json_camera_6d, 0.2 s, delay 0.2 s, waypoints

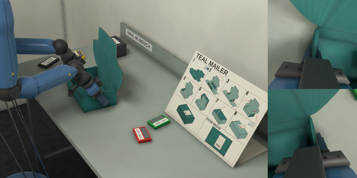R -134 48 1802, 48 58 65, 41 51 -76, 34. L -231 -56 1981, 47 60 65, 43 49 -76, 14. Base. Camera 1055, 1 -84 -54
{"right": {"position": [-0.134, 0.048, 1.802], "rotation": [0.773, -0.635, -0.004, 0.413, 0.507, -0.757], "gripper": 0.034}, "left": {"position": [-0.231, -0.056, 1.981], "rotation": [0.773, -0.633, 0.032, 0.431, 0.488, -0.759], "gripper": 0.014}, "base": [0.000, 0.000, 0.000]}

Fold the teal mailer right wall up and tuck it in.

{"right": {"position": [-0.132, 0.049, 1.800], "rotation": [0.774, -0.634, 0.001, 0.408, 0.497, -0.766], "gripper": 0.001}, "left": {"position": [-0.232, -0.053, 1.985], "rotation": [0.760, -0.650, 0.016, 0.434, 0.489, -0.756], "gripper": 0.009}, "base": [0.000, 0.000, 0.000]}
